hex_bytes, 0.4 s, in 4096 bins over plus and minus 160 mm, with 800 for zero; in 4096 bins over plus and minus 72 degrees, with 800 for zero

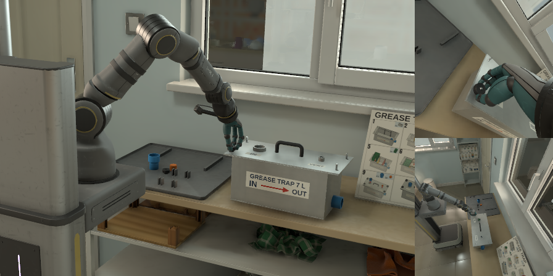R 91 523 1714, 0 100 -1, 58 1 82, 17, tips 8 25 104, 19 56 105, 3 54 104. Base. Camera 692, 1 28 96, 100 -3 0

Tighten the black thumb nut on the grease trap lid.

7FE8107E67F880BB9FEF380474184D80087D82D80384A827800800800
